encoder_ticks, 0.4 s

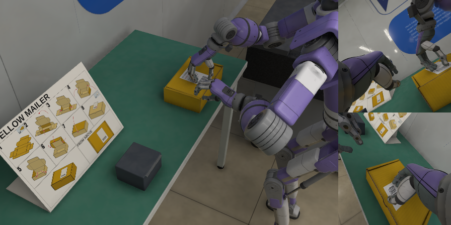R joints 66 10 -51 102 30 -89 31, 471 72 892, -15 1 -99, 85 51 -13, 38, tips 15 19 124, 21 74 126, 5 71 126, -13 75 122. L joints 69 77 -104 138 117 73 -63, 412 216 944, 79 -8 -61, -61 6 -79, 20, tips 14 -29 124, 21 -64 126, 4 -64 125, -12 -64 122. Torso joints 442. Base. Camera 56 1184 1821, 33 -65 -69, -89 -45 -1
2796,2158,1466,3209,2393,1031,2397,38,15,19,124,21,74,126,5,71,126,-13,75,122,2835,2921,861,3621,3376,2879,1336,20,14,-29,124,21,-64,126,4,-64,125,-12,-64,122,442,0,0,2048

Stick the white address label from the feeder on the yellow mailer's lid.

2853,2135,1497,3056,2426,1088,2325,39,15,19,124,21,74,126,4,75,126,-13,75,122,2834,2920,861,3619,3375,2881,1335,20,14,-29,124,21,-64,126,4,-64,125,-12,-64,121,442,0,0,2048
